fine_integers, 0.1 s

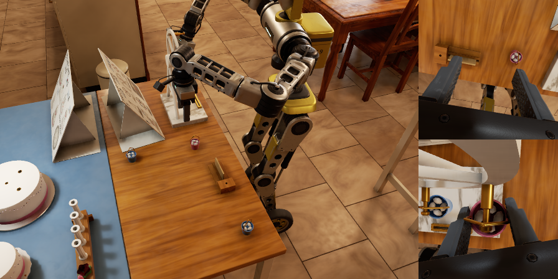R 471 -187 193, 39 20 -90, 44 -90 -1, 41. L 480 310 310, 3 0 -100, 18 -98 0, 62. Base. Camera 527 1218 1069, -11 -70 -70, -99 14 1
47126,-18660,19322,-28810,-6576,-6587,4098,47951,30968,31039,31270,2879,436,6233,0,0,0

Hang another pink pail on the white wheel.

47349,-18489,18221,-28811,-6551,-6615,6198,47938,30962,31045,31268,2879,433,6233,-8,-2,0
